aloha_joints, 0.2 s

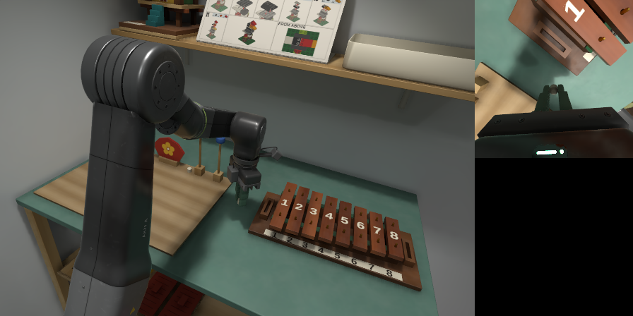R joints -1 28 84 1 68 44, 536 -49 81, 0 1 -100, -69 -72 -1, 16. Torso joints 264. Base. Camera -81 -255 606, 80 30 -51, 40 -91 9
[-0.015, 0.494, 1.464, 0.017, 1.181, 0.776, 0.15, 0.264, 0.000, 0.000, 0.000]

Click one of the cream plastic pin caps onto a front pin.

[0.056, 0.494, 1.431, 0.006, 1.215, 0.440, 0.00, 0.264, 0.000, 0.000, 0.000]
